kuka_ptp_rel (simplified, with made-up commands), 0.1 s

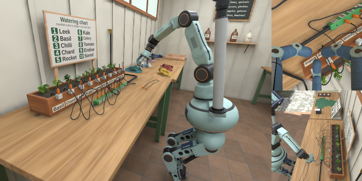R joints 30 14 99 38 55 -86, 488 -154 164, 34 30 -89, 74 51 45, 20, tips 0 -18 132, 15 9 132, -16 9 133. Torso joints 186. Base. Camera 59 1074 418, 32 -88 -35, -93 -36 6

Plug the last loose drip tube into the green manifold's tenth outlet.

PTP_REL {A1 -1.14, A2 -0.93, A3 2.33, A4 -1.39, A5 -1.65, A6 -6.87}
GRIP(20.1)
